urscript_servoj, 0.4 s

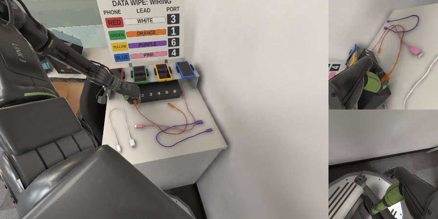R joints -17 3 -1 26 27 -1 65, 43 -219 411, 13 57 -81, 9 -82 -57, 96, tips 15 -12 123, 21 106 124, 4 106 125, -13 107 122, -28 104 102. L joints -25 122 -30 106 35 23 34, 372 453 925, 18 12 -98, -64 77 -3, 5, tips 16 -33 124, 15 -61 126, 7 -46 63, -10 -43 56, -22 -42 50. Torso joints 469. Base. Head 37 50. Camera 81 48 1433, 52 38 -77, 60 -80 0
servoj([-0.2980, 0.0488, -0.0151, 0.4619, 0.4675, -0.0096, 1.1369]) # right
rq_move(0) # right
set_thumb([0.015, -0.012, 0.123]) # right
set_index([0.021, 0.106, 0.124]) # right
set_middle([0.004, 0.106, 0.125]) # right
set_ring([-0.013, 0.107, 0.122]) # right
set_little([-0.028, 0.104, 0.102]) # right
servoj([-0.4339, 2.1224, -0.5285, 1.8504, 0.6078, 0.4002, 0.5918]) # left
rq_move(241) # left
set_thumb([0.016, -0.033, 0.124]) # left
set_index([0.015, -0.061, 0.126]) # left
set_middle([0.007, -0.046, 0.063]) # left
set_ring([-0.010, -0.043, 0.056]) # left
set_little([-0.022, -0.042, 0.050]) # left
set_torso([0.469])
set_base([0.000, 0.000, 0.0000])
set_head([0.6387, 0.8734])

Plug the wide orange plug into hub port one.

servoj([-0.4478, 2.1174, -0.5190, 1.8367, 0.6044, 0.4050, 0.5941]) # left
rq_move(255) # left
set_thumb([0.016, -0.048, 0.120]) # left
set_index([0.017, -0.047, 0.122]) # left
set_ring([-0.011, -0.043, 0.056]) # left
set_little([-0.022, -0.042, 0.051]) # left
